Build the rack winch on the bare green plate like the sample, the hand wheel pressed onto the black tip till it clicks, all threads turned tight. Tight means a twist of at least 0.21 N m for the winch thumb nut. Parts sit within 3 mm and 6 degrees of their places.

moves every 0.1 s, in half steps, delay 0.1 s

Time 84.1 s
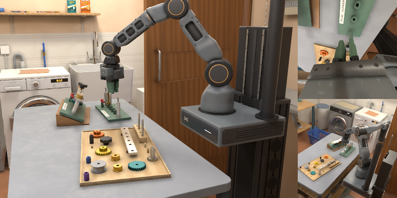C515 R459583599500600499574500567013e528491578

R488566571500502500500
R494578542
R498574514
R500552500
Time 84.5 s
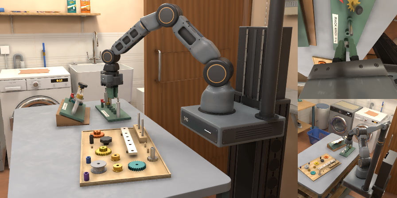C515 R457598610501600499575500566013e521500585

R500530497
R500514497
hold
hold
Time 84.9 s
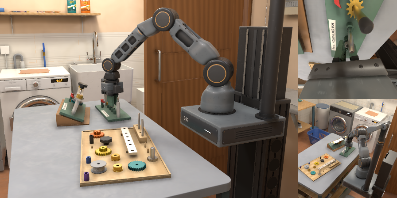C515 R457602609500600499575500566013e519502585

hold
R500504500
R500508500
R500510500
R500508500
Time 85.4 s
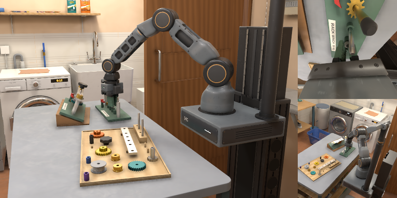C515 R457603609500600499575500566013e519502586

hold
hold
R500502500500500500510
R500502500500500500509
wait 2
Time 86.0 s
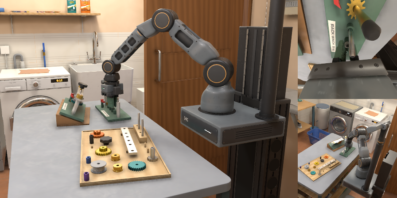C515 R457604609500600499575500566018e519502586

hold
hold
R500496500
R500474500
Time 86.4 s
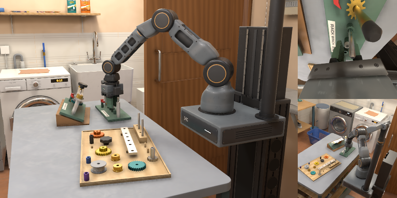C515 R457604609500600499575500566023e519502586

R502448496500498500500
R508424481500494500500
R519416461500490500500
R529426439500486500500
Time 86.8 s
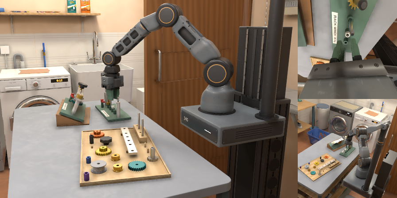C515 R459589605500600499572500570022e526494581

R536446421500482500500
R540462410500480500497
R546472404500478500500
R547482403499476498500
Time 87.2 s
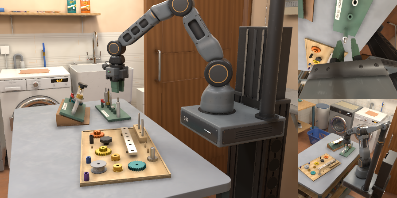C515 R469579583500600500559500581022e538485572

R546488401499476498500
R546492401499476498500
R547494403500476500500
R546494401500478500500
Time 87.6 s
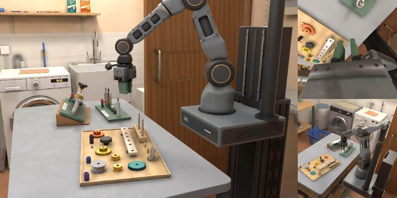C515 R480577562500600501543500590019e548480564

R546498401499478498500
R546506401499476498500
R542518406497478500500
R534532425497482500500
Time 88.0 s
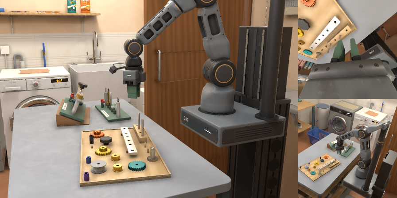C515 R489578543500600500529500596019e554478559

R525544449500488500500
R513538473500494500500
R504526489
R500512497
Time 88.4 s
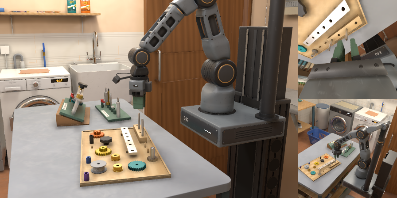C515 R492586536500600500524500597019e551479556

hold
hold
R498512501
R496524501
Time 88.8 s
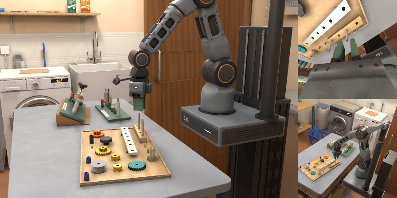C515 R492587536500600500524500597019e550480556

R496532501
R498534501
R500528500
R500520500
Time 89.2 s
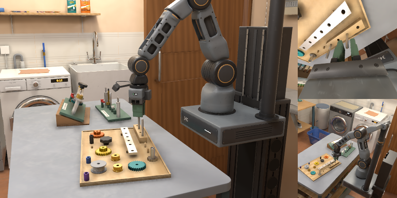C515 R491594536500600500524500597019e545482554

hold
R500502500
R500500500498498501481
hold
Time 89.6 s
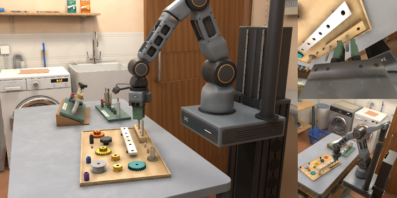C515 R492596536500600500523500597019e544482554

hold
hold
hold
hold
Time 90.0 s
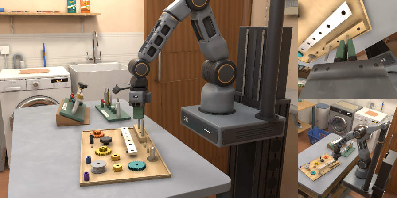C515 R492596536500600499523501597008e544482554

R500496500
R500476500
R498450501
R492428519
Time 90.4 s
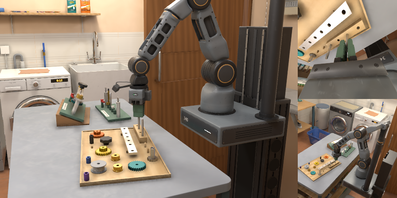C515 R491588537499600499523501597007e548480556

R483418538
R470428560502498499500
R461446579
R457462589502498499500
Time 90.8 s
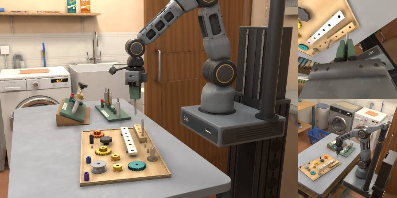C515 R484574551500600499522501598007e555478561

R458472594500496500500
R456476595500496500500
R454480596502496499500
R454482596
